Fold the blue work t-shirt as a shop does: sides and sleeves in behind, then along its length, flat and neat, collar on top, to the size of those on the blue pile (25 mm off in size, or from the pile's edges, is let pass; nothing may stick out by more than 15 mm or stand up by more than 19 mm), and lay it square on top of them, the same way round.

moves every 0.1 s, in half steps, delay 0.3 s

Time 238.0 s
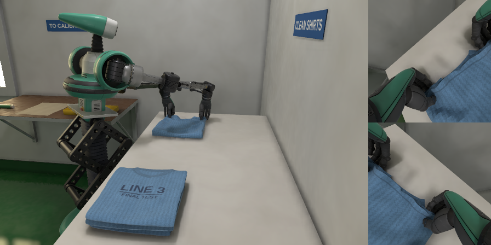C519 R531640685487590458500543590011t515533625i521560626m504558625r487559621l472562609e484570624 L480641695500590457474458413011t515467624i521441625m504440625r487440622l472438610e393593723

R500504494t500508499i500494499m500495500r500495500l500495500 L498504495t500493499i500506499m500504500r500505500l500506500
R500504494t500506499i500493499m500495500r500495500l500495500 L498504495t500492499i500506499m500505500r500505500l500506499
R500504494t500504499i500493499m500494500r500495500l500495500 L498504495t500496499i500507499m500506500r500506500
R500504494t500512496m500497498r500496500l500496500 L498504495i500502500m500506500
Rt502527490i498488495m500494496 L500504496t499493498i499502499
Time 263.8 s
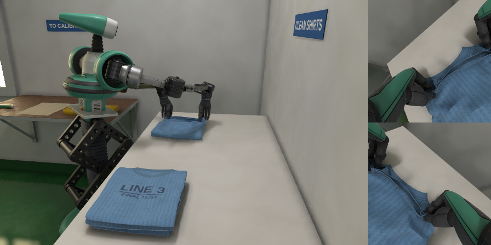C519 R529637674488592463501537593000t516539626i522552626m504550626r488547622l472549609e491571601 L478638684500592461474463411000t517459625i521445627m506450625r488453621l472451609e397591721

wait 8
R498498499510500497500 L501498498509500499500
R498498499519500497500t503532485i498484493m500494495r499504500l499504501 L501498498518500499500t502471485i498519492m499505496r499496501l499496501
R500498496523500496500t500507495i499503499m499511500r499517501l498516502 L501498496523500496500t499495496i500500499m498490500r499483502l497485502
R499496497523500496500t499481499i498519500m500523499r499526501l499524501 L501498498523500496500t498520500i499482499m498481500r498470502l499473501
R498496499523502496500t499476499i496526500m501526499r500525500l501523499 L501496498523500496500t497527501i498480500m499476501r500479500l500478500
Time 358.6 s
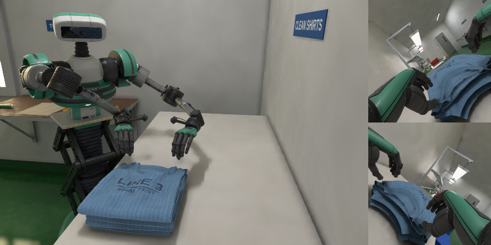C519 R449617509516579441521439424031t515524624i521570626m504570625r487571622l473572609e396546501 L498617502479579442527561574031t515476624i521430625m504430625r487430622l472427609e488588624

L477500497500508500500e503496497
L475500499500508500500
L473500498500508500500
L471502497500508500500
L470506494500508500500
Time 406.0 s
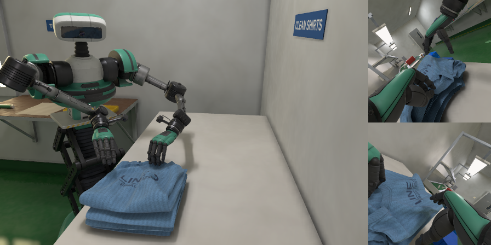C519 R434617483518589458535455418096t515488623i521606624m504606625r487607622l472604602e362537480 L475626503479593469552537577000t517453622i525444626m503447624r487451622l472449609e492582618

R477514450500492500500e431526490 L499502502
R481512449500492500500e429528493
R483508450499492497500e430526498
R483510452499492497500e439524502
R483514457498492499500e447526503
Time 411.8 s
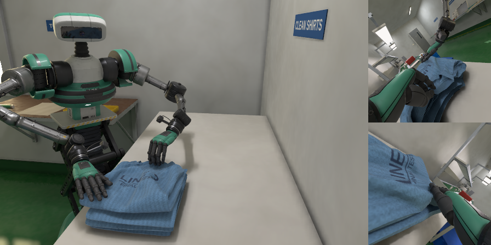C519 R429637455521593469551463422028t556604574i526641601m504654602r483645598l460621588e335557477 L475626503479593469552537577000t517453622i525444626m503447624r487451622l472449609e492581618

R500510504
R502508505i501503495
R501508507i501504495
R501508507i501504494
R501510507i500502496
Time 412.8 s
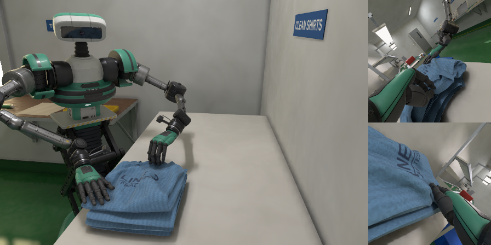C519 R430641457521593469551463422030t556604574i526644597m504654601r483645598l460621588e337560477 L475626503479593469552537577000t517453622i525444626m503447624r487451622l472449609e492581618

R501500507i500498505
Ri500499502l500502497
R501500503m501499501
hold
hold
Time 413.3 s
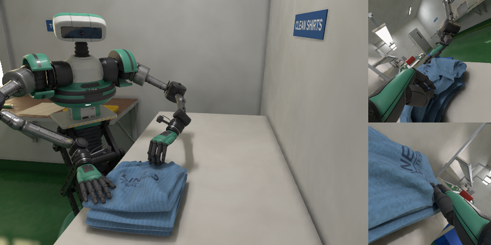C519 R431642459521593469551463422030t556604574i527644597m504653602r483645598l460621587e338560478 L475626503479593469552537577000t517453622i525444626m503447624r487451622l472449609e492581618

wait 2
R500490500500496500500
R500478500500494500500m501500500e490482498
R501470498500492500500e486478499
R501468496499490502500m500501500e483480500
R504464495499490502500e483478500
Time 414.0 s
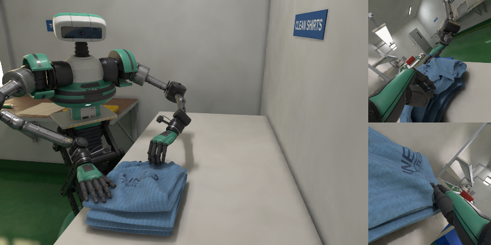C519 R431640460521593470553463424029t556604574i527643597m505653602r483645598l461621588e337559477 L475626503479593469552537577000t517453622i525444626m503447624r487451622l472449609e492581618

R505460493502490501500e485474500
R508458490502490501500m499500500
R511456489500488500500
R516456487500488500500
R520456482500486500500m500500499
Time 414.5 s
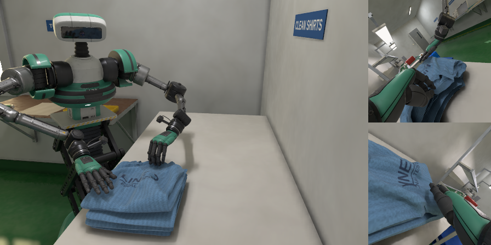C519 R432630458523593472560464428030t556604574i527643597m505654602r483645598l461621588e333552477 L475626503479593469552537577000t517453622i525444626m503447624r487451622l472449609e492581618

R526460478502486501500
R531464476502486501500m500499500
R536468474500486500500
R539474473499486502500e527476498
R542480471500486500500m500501500e538476498
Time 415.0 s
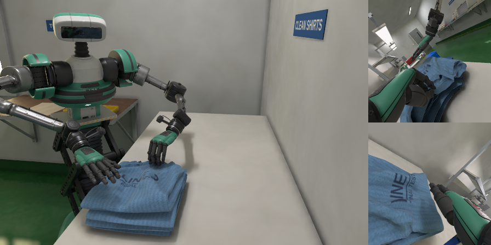C519 R438620454526594476568465436029t556604574i527643597m504653602r483645598l461621588e332547477 L475626503479593469552537577000t517453622i525444626m503447624r487451622l472449609e492581618

R543486472500486500500e538486498
R545492475502486501500e539492499
R544496477502488501500e543490500
R545496479500490500500
R543500483500492500500
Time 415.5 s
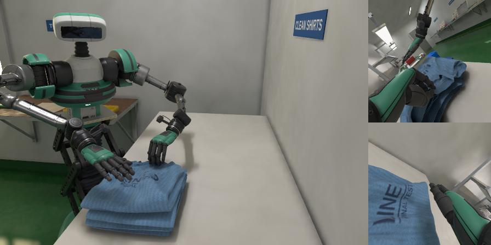C519 R449615447528594480576466445030t556604574i527643597m504654602r483645598l461621587e341543477 L475626503479593469552537577000t517453622i525444626m503447624r487451622l472449609e492582618

R540502486500494500500
R537504489
R534506490
R533506492
R528504494
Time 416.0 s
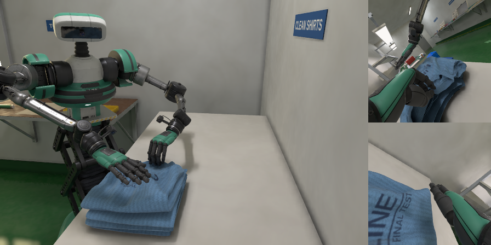C519 R460615442528594482580467450030t556604574i527643597m504654602r483645598l461622587e352542478 L475626503479593469552537577000t517453622i525444626m503447624r487451622l472449609e492581618

R523504496
R513502499
Rl499503497
R500498500
hold
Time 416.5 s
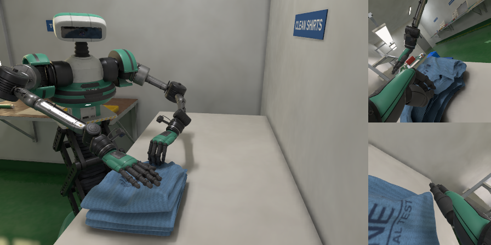C519 R467617441528594482580466450030t556604574i527643597m504654602r483645598l461622587e360543479 L475626503479593469552537577000t517453622i525444626m503447624r487451622l472449609e492581618

Rl500499500
R500500500
R499504502l500499501
R501508503
R501510503
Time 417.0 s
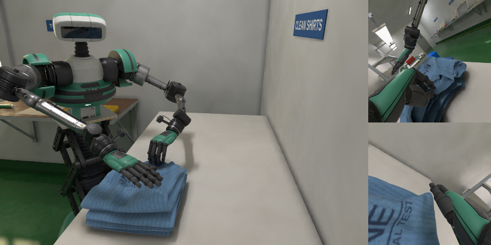C519 R467617441529594482580466450030t556604574i527643597m504654602r483645598l460623585e360543479 L475626503479593469552537577000t517453622i525444626m503447624r487451622l472449609e492581618

R503512503499500497500
R501510503
R501510503
R503510503
R502510505
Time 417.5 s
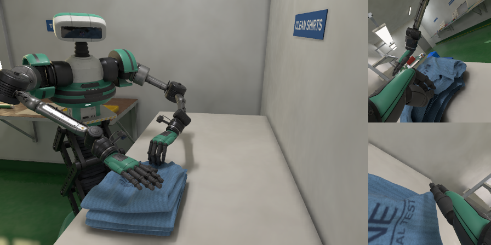C519 R468620442530594481580465451030t556604574i527643597m504654602r483645598l460623585e360547479 L475626503479593469552537577000t517453622i525444626m503447624r487451622l472449609e492581618

R502510505500502500500
R503512503
R503510503
R501510503499500497500
R500510504
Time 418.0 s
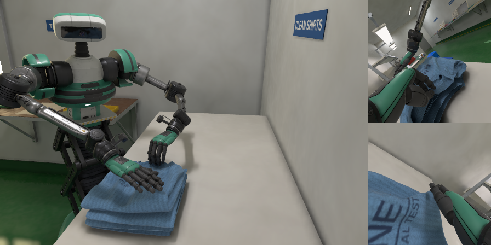C519 R469623443529594481579465450030t556604574i527643597m504654602r483645598l460623585e360549479 L475626503479593469552537577000t517453622i525444626m503447624r487451622l472449609e492581618

R501512503
R503510503
R503510503
R504510501
R504510501
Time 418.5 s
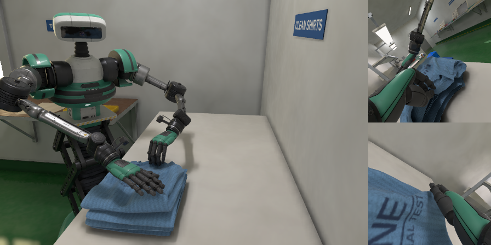C519 R469625443530593481579464450030t556604574i527643597m504654602r483645598l460623585e360553479 L475626503479593469552537577000t517453622i525444626m503447624r487451622l472449609e492581618

R504510500
R504510500498500499500e507506503
R506510500
R506510500499500497500
R504510500
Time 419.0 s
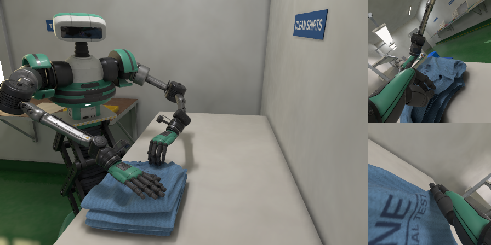C519 R470628443531593480579464450030t556604574i527643597m504654602r483645598l460623585e362555480 L475626503479593469552537577000t517453622i525444626m503447624r487451622l472449609e492581618

R503510499
R504508500
R504510500
R504510500
R504510500
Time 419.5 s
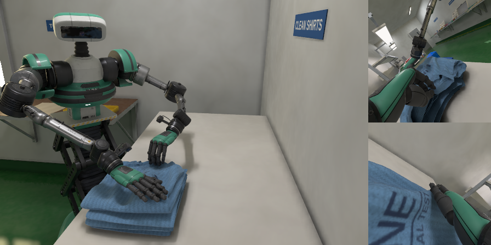C519 R472631443532593480578463450030t556604574i527643597m504654602r483645598l460623585e363558480 L475626503479593469552537577000t517453622i525444626m503447624r487451622l472449609e492581617

R504510500499500497500
R504510500
R504510500
R505508498
R504510500
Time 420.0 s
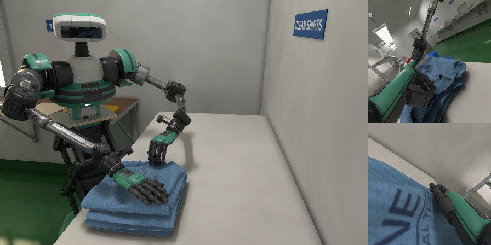C519 R473634443533592480578462450030t556604574i527643597m504654602r483645598l460623585e364561481 L475626503479593469552537577000t517453622i525444626m503447624r487451622l472449609e492581617

R504510500498500499500
R504510500
R504510500
R506510502
R504510500
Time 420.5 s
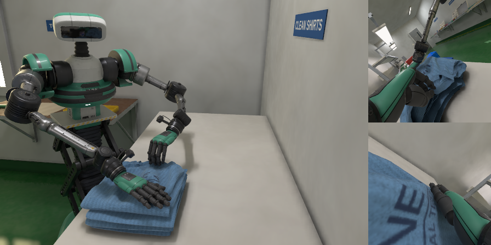C519 R474636442533592479578461451030t556604574i527643597m504654602r483645598l460623585e366564482 L475626503479593469552537577000t517453622i525444626m503447624r487451622l472449609e492581617

R504510500499500497500
R506510502
R504512501
R506510502
R506512502
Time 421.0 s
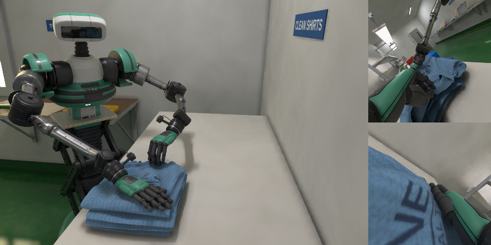C519 R476639443534592479577460451030t556604574i527643597m504654602r483645598l460623585e367567483 L475626503479593469552537577000t517453622i525444626m503447624r487451622l472449609e492581617

R506512502498500499500
R504510501r500500499
R502508501
R502504501m501499500
Rr500500499
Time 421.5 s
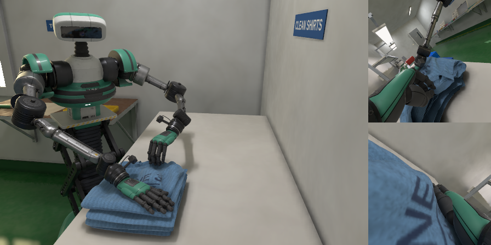C519 R477642443535591478577459451030t556604574i527643597m504654602r483645598l460623585e368570485 L475626503479593469552537577000t517453622i525444626m503447624r487451622l472449609e492581617

Rr499500498
Rr499500497
hold
Rr500503492
Rr500503494
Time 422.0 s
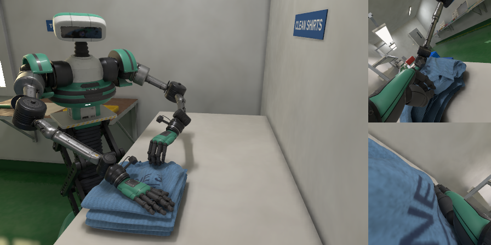C519 R477642443535591478577459451029t556604574i527643597m505653602r482644599l460623585e369571485 L475626503479593469552537577000t517453622i525444626m503447624r487451622l472449609e492581617

Rr500504496
Rm499500501r500503498
Rr501498505
hold
Rr500498504
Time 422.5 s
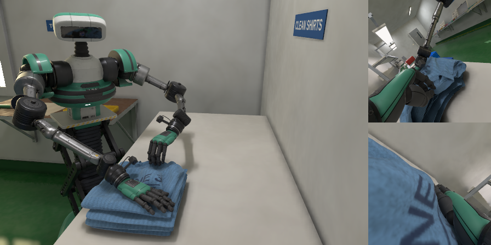C519 R477642443535591478577459451029t556604574i527643597m505654601r482648591l460623585e369571485 L475626503479593469552537577000t517453622i525444626m503447624r487451622l472449609e492581617

Rt499500500r500499502
hold
hold
Rt499500501
Rt498500501 Lt503476486i495519491l500499500
Rt497501501m500499500 Lt501487493i495512494m501501498r500494501l499494501
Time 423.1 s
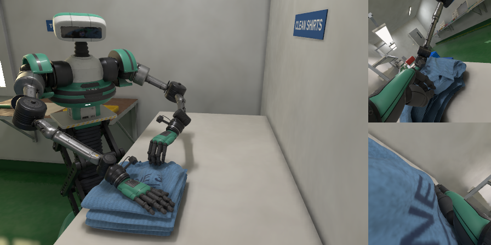C519 R477642443535591478577459451029t554604574i527643597m504654602r482646597l460623585e369571485 L475626503479593469552537577000t517453622i525444626m503447624r487451622l472449609e492581617

R501502503t497501500 L501502503t498508500i495497498m501490500r500487501l499487501
R500500504 L501504503t498523503i494486500m501484501r500482501l499482500
R500500504m500501500 Lt501526504i498486500m501486501r501488499l501488499
R500498504 L502502501i498488501r500492499l501493499
L502502501t500507500i499495500m500498500r500495499l501495500
R500498504m501500500 L501504503t500501500i499499500
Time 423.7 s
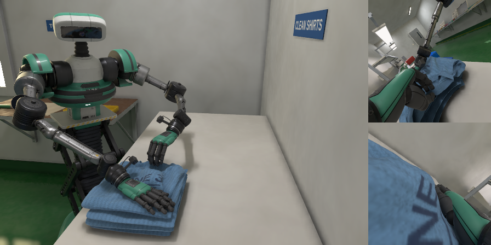C519 R477642444535591478577459451028t551605574i527643597m504653602r482645597l460623585e369571485 L475626504479593469552537577022t515470624i522434625m504432625r487435622l471432610e491582618

R501500507m500501498 Lt500499500i500501500
R501500507 L501502503
R502500505m500499501
R500498504 L500502500
R500498504
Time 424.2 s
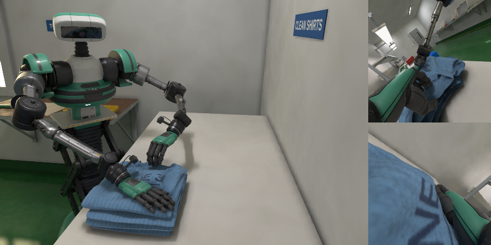C519 R478642445535591478577459451029t551605574i527643597m504655600r482645597l460623585e368570485 L476627504479593469552537577032t515477624i521430625m504430625r487430621l472428610e491582618

R500498504r500499501
hold
hold
Rt501500499
hold
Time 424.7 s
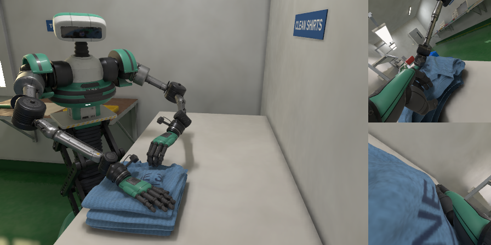C519 R478642446535591478577459451028t551605574i527643597m504653602r482645598l460623585e368570485 L476627504479593469552537577031t515477624i521430625m504430625r487430621l472428610e491582618

hold
Rt499500500
Rt499500500
Lt500501500i500499500m500499500r500498500l500499500
Rt499500501 L501492503t500507500i500493500m500493500r500493500l500493500
Rr501500500 L501484503500498500500t500512500i500487500m500488500r500488500l500488500
L502476501503496499500t500516500i500484500m500484500r500486500l500484499
Rt501500500 L503472499503494499500t500518500i500483500m500483500r500484500l500485497
L508470497503492499500t500515500i500486500m500486500r500485500l500489497
L511468494505492498500m500491500l500493497
Rt502499500r499500500 L514468491505492498500
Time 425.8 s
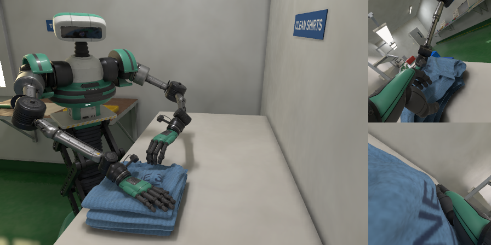C519 R478642446535591478577459451028t549606574i527643597m504653602r483645597l460623585e368570485 L476624504480593470551536578060t515490625i521415625m504416625r487416622l472412609e492580619

L520468487503492497500
L526472484503492499500l501501501
Rt499500500 L528476479505492498500
Rt499501500 L529480477505490498500
Rt499501500 L532484474503490497500l500499500e503482475
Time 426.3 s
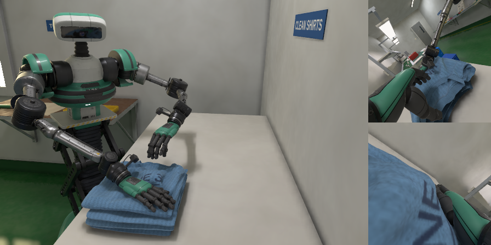C519 R478642446535591478577459451028t551605574i527643597m504653602r482645597l460623585e368570485 L480616502484594471545533583083t515503625i521404625m504404625r487403622l472403606e494575617

L531490471503490497500
Rt501499500 L531492471503490497500
L526498472505492498500
Rt502499500 L525500471503492497500
Rt500500501 L518502471503492497500
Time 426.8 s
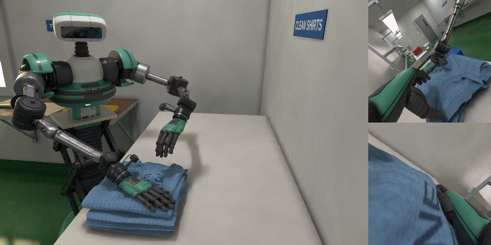C519 R478642446534591478577459451027t550606574i527643597m504653602r482645597l460623585e368570485 L488612495488596474538529588083t515503625i521404625m504404625r487403622l473405607e494572610

Rt501500500 L513506473503492499500
Rt499500500 L507508477503494499500
Rt501500500 L504508480501494498500
Rt501500500 L501504486501496498500
hold
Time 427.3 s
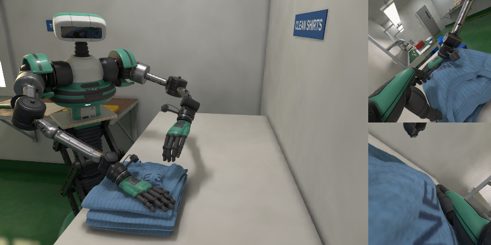C519 R478642446534591478577459451028t551605574i527643597m504653602r482645597l460623585e368570485 L494613488491597477532525591083t515503625i521404625m504404625r487403622l473405607e493571602

hold
hold
Lt501499500i500499500
Lt523486501i501490497m500494500r500499500
Lt550459492i502475491m500477498r499488498l498495498
Lt555433474i504466483m500457488r498473493l495490495
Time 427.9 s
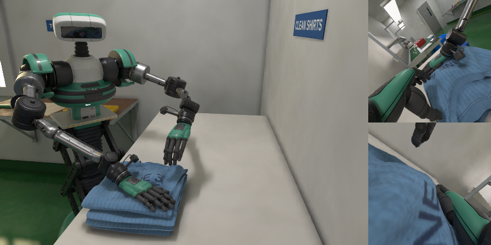C519 R478642446535591478577459451028t551605574i527643597m504653602r482645597l460623585e368570485 L494613486492597477531524592083t515503625i521404625m504404625r487403622l473405607e492571600

Lt529420457i504469480m500459484r496465486l490479485
Lt494431458i503480484m500472484r496467480l490479483
Lm500488490r497479484l492482482
Lt487484489i501493492m500492492r499489490l496491490
Lt491494498i501495495m500494495r500496495
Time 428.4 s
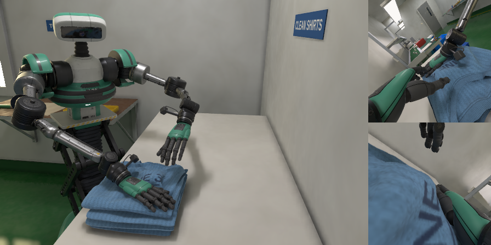C519 R478642446534591478577459451028t551605574i527643597m504653602r482645597l460623585e368570485 L494613486492597477531524592048t577426593i525366607m504359613r484371612l466390598e492571600

Lm500496496r500499498l499498497
Rt501499500 L500502500
R500502500 L498514499t498499499
L498524499
R499504502t500501500 L498532499
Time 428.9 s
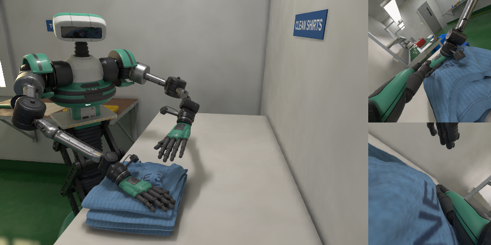C519 R478642446534591478577459451028t551605574i527643597m504653602r482645597l460623585e368570485 L494613486492597477531524592030t557397575i527356597m504347603r483356598l461380589e492571600

Rt498501500 L500534500
R499504502t499500500 L499540502
Rr501500500 L499542502
R500504500t501499500 L499544502e494512498
Rt501500500r501499501 L498542499
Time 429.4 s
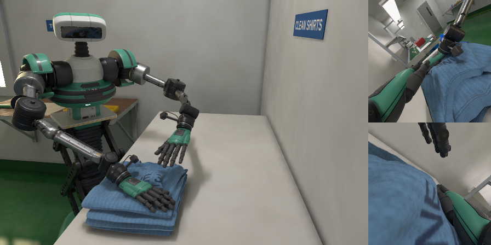C519 R478642446535591478577459451028t551606574i527643597m504653602r482645597l460623585e368571485 L494621486492597477531524592029t555396574i527356597m504347602r483355597l460380589e491575600

Rt499501500 L500542500
L499540502
Rt500499500l501500500 L503538508
Rt501499500 L504532510
L506530511
